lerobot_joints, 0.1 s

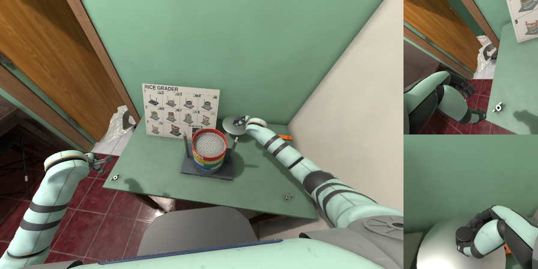R joints 28 35 -29 83 24 -57 115, 602 -264 100, 45 44 -78, 69 -72 -1, 24, tips 12 19 104, 17 57 105, 3 55 105. L joints -3 38 0 133 53 -123 97, 354 369 167, 0 0 -100, -79 -61 0, 36, tips 13 -15 105, 17 -63 105, 4 -64 105. Torso joints 329. Base. Head -5 49. Camera 94 -7 672, 61 -6 -79, -9 -100 0
{"right_j1.pos": 27.9, "right_j2.pos": 35.3, "right_j3.pos": -28.7, "right_j4.pos": 82.9, "right_j5.pos": 23.5, "right_j6.pos": -56.9, "right_j7.pos": 114.8, "right_grip.pos": 30, "right_thumb_x.pos": 12.0, "right_thumb_y.pos": 19.1, "right_thumb_z.pos": 104.4, "right_index_x.pos": 17.2, "right_index_y.pos": 56.8, "right_index_z.pos": 105.4, "right_middle_x.pos": 3.4, "right_middle_y.pos": 55.4, "right_middle_z.pos": 104.7, "left_j1.pos": -2.9, "left_j2.pos": 37.6, "left_j3.pos": -0.1, "left_j4.pos": 133.4, "left_j5.pos": 52.7, "left_j6.pos": -122.7, "left_j7.pos": 96.6, "left_grip.pos": 45, "left_thumb_x.pos": 12.9, "left_thumb_y.pos": -15.0, "left_thumb_z.pos": 104.7, "left_index_x.pos": 17.5, "left_index_y.pos": -63.4, "left_index_z.pos": 105.0, "left_middle_x.pos": 3.8, "left_middle_y.pos": -63.9, "left_middle_z.pos": 104.9, "t1.pos": 329.0, "forward.pos": 0.0, "left.pos": 0.0, "turn_left.pos": 0.0, "pan.pos": -5.4, "tilt.pos": 49.5}

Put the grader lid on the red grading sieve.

{"right_j1.pos": 27.0, "right_j2.pos": 37.3, "right_j3.pos": -26.9, "right_j4.pos": 92.1, "right_j5.pos": 28.7, "right_j6.pos": -65.4, "right_j7.pos": 115.8, "right_grip.pos": 12, "right_thumb_x.pos": 14.8, "right_thumb_y.pos": 40.3, "right_thumb_z.pos": 98.2, "right_index_x.pos": 17.1, "right_index_y.pos": 42.8, "right_index_z.pos": 101.3, "right_middle_x.pos": 3.7, "right_middle_y.pos": 50.4, "right_middle_z.pos": 102.8, "left_j1.pos": -3.0, "left_j2.pos": 37.7, "left_j3.pos": -0.1, "left_j4.pos": 133.4, "left_j5.pos": 52.6, "left_j6.pos": -122.5, "left_j7.pos": 96.5, "left_grip.pos": 44, "left_thumb_x.pos": 13.0, "left_thumb_y.pos": -15.2, "left_thumb_z.pos": 103.8, "left_index_x.pos": 17.5, "left_index_y.pos": -63.5, "left_index_z.pos": 105.0, "left_middle_x.pos": 3.8, "left_middle_y.pos": -64.0, "left_middle_z.pos": 104.7, "t1.pos": 329.2, "forward.pos": 0.0, "left.pos": -0.1, "turn_left.pos": 0.0, "pan.pos": -5.4, "tilt.pos": 49.5}
